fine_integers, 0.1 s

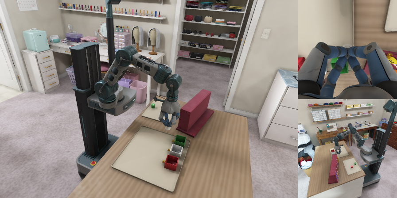R 538 -140 104, -1 0 -100, 72 70 -1, 11, tips 0 -15 156, 15 0 156, 0 15 156, -15 0 156. Base. Camera 765 -961 744, -35 79 -50, 90 43 5
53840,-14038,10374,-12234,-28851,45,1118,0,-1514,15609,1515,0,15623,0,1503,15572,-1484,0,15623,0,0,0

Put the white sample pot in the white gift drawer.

57890,-18980,9964,-11902,-29123,63,0,0,-1322,15503,1035,0,15393,0,1107,15362,-988,0,15403,-2,0,0
